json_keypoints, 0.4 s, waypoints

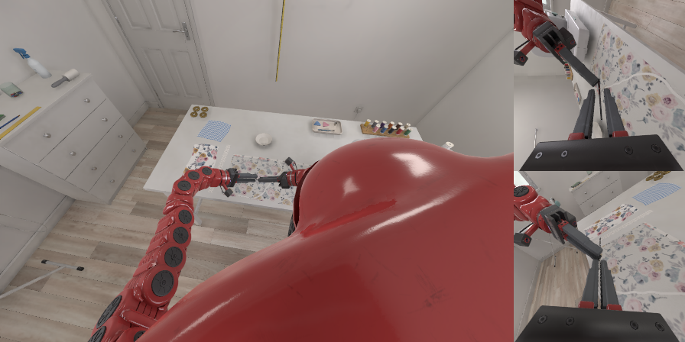R 455 -301 147, 69 56 -46, 33 -81 -49, 4. L 485 -276 145, -27 -83 -48, -4 51 -86, 16. Camera 141 -43 844, 44 -32 -84, -59 -81 0
{"right": {"points": [372.9, -367.9, 202.1, 451.5, -291.0, 152.5, 459.3, -310.1, 141.1]}, "left": {"points": [517.1, -175.5, 202.3, 484.2, -266.5, 129.0, 485.5, -284.9, 160.3]}}

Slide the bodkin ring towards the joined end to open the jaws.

{"right": {"points": [372.8, -367.9, 202.2, 451.9, -292.4, 151.8, 458.6, -308.6, 142.1]}, "left": {"points": [513.8, -180.9, 198.9, 481.2, -272.0, 125.6, 482.6, -290.4, 156.8]}}
